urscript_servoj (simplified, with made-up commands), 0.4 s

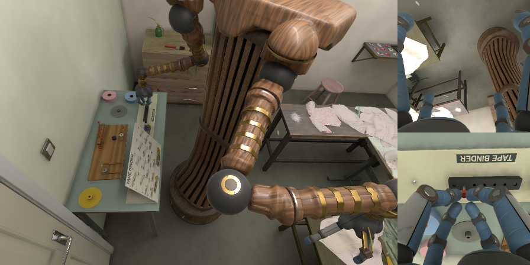R joints -15 -41 53 97 32 -73 -43, 100 -616 102, 0 -1 -100, 100 3 0, 16, tips 0 -18 178, 18 0 178, 0 18 178, -18 0 178. L joints 14 83 87 125 -86 -97 21, 219 690 601, 0 0 -100, 94 -34 0, 195, tips 0 110 179, 110 0 179, 0 -110 179, -110 0 179. Torso joints 757. Base. Camera 734 451 1339, -48 -38 -79, -71 70 10
right: servoj([-0.2560, -0.7096, 0.9241, 1.6988, 0.5632, -1.2667, -0.7435])
right: rq_move(234)
right: set_thumb([0.000, -0.018, 0.178])
right: set_index([0.018, 0.000, 0.178])
right: set_middle([0.000, 0.018, 0.178])
right: set_ring([-0.018, 0.000, 0.178])
left: servoj([0.2500, 1.4399, 1.5157, 2.1878, -1.4948, -1.6920, 0.3632])
left: rq_move(0)
left: set_thumb([0.000, 0.110, 0.179])
left: set_index([0.110, 0.000, 0.179])
left: set_middle([0.000, -0.110, 0.179])
left: set_ring([-0.110, 0.000, 0.179])
set_torso([0.757])
set_base([0.000, 0.000, 0.0000])

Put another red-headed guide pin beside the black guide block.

right: servoj([-0.4084, -0.6270, 1.0565, 1.7420, 0.5337, -1.4179, -0.6694])
right: rq_move(229)
right: set_thumb([0.000, -0.020, 0.179])
right: set_index([0.020, 0.000, 0.179])
right: set_middle([0.000, 0.019, 0.179])
right: set_ring([-0.020, 0.000, 0.179])
left: servoj([0.2482, 1.4397, 1.5156, 2.1872, -1.4951, -1.6918, 0.3657])
set_base([0.000, 0.000, 0.0003])
